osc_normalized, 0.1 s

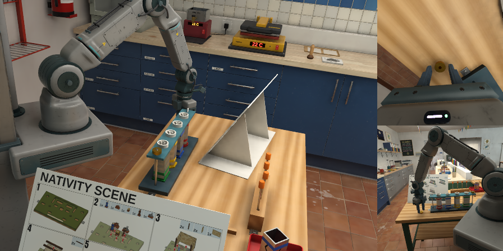R 566 49 29, 1 0 -100, 6 -100 0, 42. Base. Camera -243 -1072 714, 54 71 -45, 82 -57 8

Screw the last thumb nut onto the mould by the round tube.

[-0.001, 0.001, -0.008, 0.000, 0.006, 0.007, 0.23, 0.000, 0.000, 0.000]
